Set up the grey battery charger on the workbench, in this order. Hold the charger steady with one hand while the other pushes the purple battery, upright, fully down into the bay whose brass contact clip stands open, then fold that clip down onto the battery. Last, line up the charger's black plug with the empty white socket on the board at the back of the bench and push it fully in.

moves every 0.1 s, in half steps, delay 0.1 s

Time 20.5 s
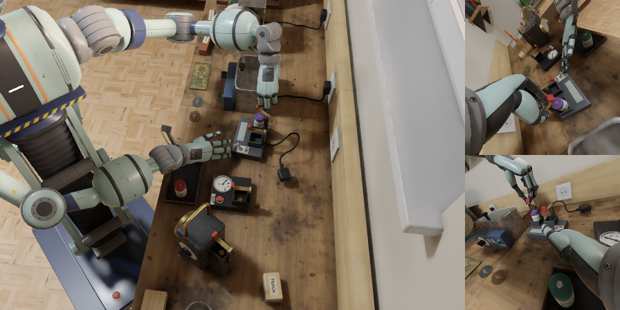C555 R481758441494565576600509500028t555604574i527641600m504653602r482645598e390715360 L532735463518598511510487599011t515466624i523439625m506439625r490460565e459706518

L488518502
L494510501
hold
hold
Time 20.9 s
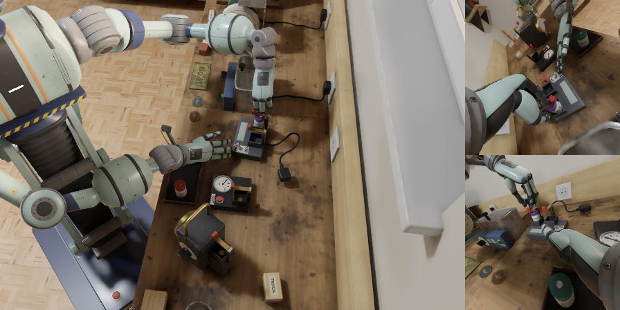C555 R481758441494565576600509500028t555604574i527641600m504653602r482645598e390715360 L530739463518598511510487599014t515467625i523438626m506439625r490460566e456708519

R484492498 L498482502t500502500i500499500m500498500
R473476492 L500464498498496498500t500505500i500495500m500495500
R457458477501504506500 L506458477497476493500t500509500i500492500m500491500
R444446459499506504500m499499501 L509464453497458491500t500511500i500489500m500489500
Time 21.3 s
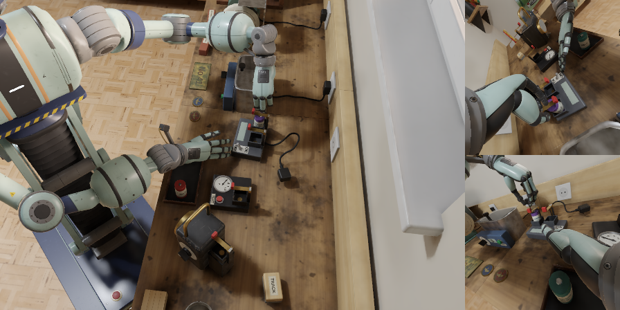C555 R479756440493565576600510500026t555604574i527641600m500648607r482645598e389715357 L530736463519598511509487599017t515469625i523437626m506437625r490460566e456708519

R437448439500508502500m505505495 L514478437498448489500t500512500i500489500m500489500
R437456427500508502500m506506494 L517492432498446486500t500511500i500489500m500489500
R437464421500508502500m505505495 L519502432498444486500t500510500i500490500m500490500
R438468419500510502500 L519504432500444486500
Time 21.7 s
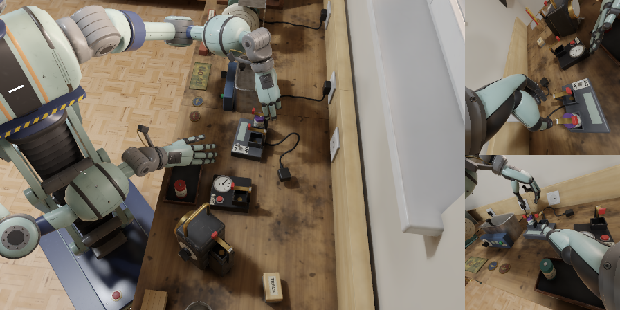C555 R467746427498565576599511493027t555604574i527641600m502651604r482645598e379714341 L533731451521596517472489595044t515482625i523424626m506424625r490460566e459709517

R438474419500510502500m501501499 L517506432502444486500
R438474419500508500500 L517508434504446486500
R441476422500506500500 L516510440504450486500e574486431
R449478427500506502500 L517510446504452488500e568500416
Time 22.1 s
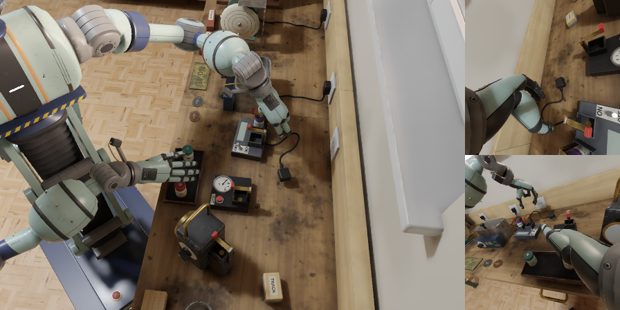C555 R454740409504565576598511485028t555604574i527641600m504653602r482645598e363713325 L538732436520594528435492575056t515489625i523417626m506417625r490460566e469706510

R450482431500508502500 L518510448506452489500e561514398
R450482433500508500500 L518510448506454489500
R448482429500508500500 L517510444506454491500
R445482423500508500500 L518514438509450491500
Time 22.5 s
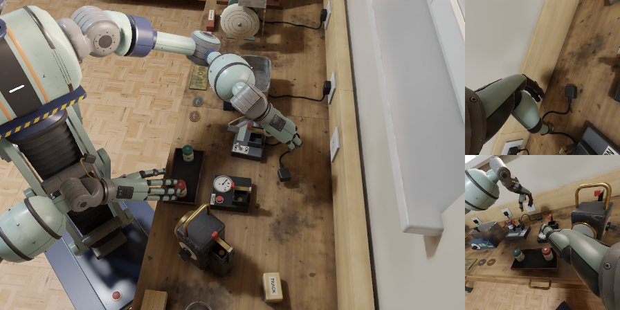C555 R443736392509566575597511479028t555604574i527641600m504653602r482645598e346709315 L542735424516591539412495547056t515489625i523417626m506417625r490460566e480708493

R444480418500508500500 L521518432511446492500
R442480416500508502500 L521522432511446494500
R442482416500508502500 L520528438511448494500
R442482418500510500500 L515538456511450496500
